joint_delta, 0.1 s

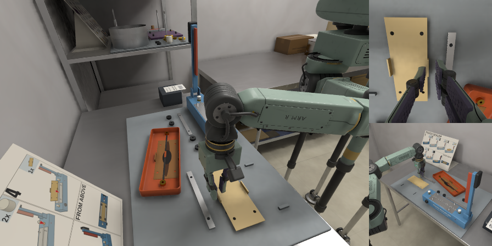R joints -80 101 83 81 81 98 -108, 681 362 865, 0 1 -100, 96 27 1, 18. Torso joints 562. Base. Camera 749 674 1281, 2 -84 -55, -100 2 -6

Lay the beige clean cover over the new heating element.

R496494505509506491496500 B500500500
